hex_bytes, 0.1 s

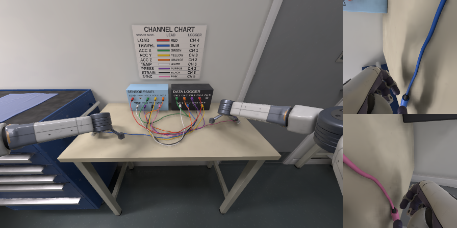R 405 419 563, 74 67 -5, 7 0 100, 11, tips 17 29 107, 18 66 108, 6 44 74, -10 40 66, -21 39 59. L -408 418 464, -75 67 1, -2 0 -100, 11, tips 18 -28 107, 17 -65 108, 7 -43 74, -10 -40 66, -21 -39 59. Base. Head 0 34. Camera 432, 0 56 83, 100 0 0

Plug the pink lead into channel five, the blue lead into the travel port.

820809822800800800E0E8008008008008008008008008008008008008008008008227FB820800800800E14800800800800800800800800800800800800800800800800800800800800
